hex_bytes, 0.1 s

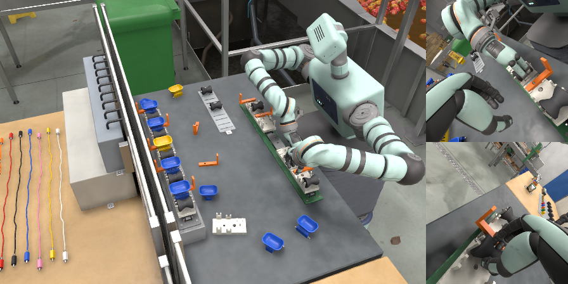R 285 987 968, 1 100 1, 39 0 -92, 20, tips 13 22 104, 18 54 105, 4 55 105. L 253 912 850, 4 100 2, 35 1 -94, 22, tips 13 -22 104, 17 -57 105, 3 -57 105. Base. Camera 1904, -1 68 73, 100 2 0

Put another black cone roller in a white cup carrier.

800800800800800800EA38007668327F484D81A80082681A800800800800800800B86800800800800800800800800800800800800
